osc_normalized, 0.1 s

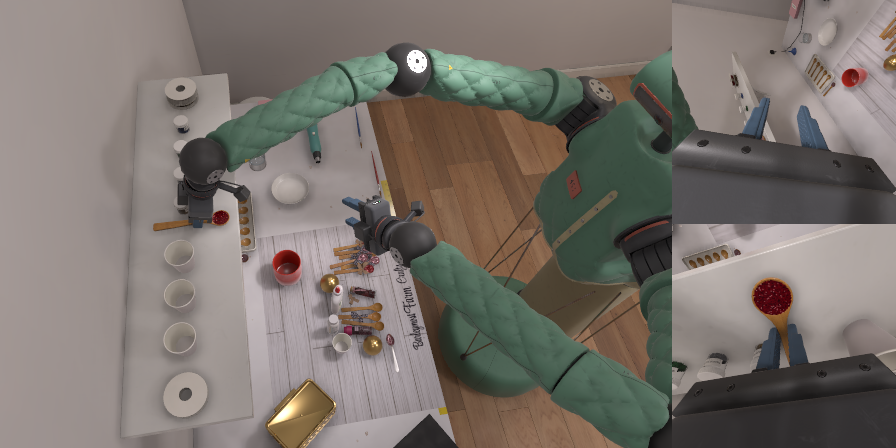R 1097 -32 1344, 26 0 -97, 0 100 0, 13. L 761 15 1372, 42 -75 -52, -9 54 -84, 40. Camera 906 576 2304, -10 -49 -86, -99 16 2

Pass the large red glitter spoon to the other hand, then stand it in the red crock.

[-0.022, 0.001, 0.067, -0.002, 0.003, 0.002, 0.99, 0.006, 0.002, -0.003, 0.000, 0.000, 0.000, 0.27]
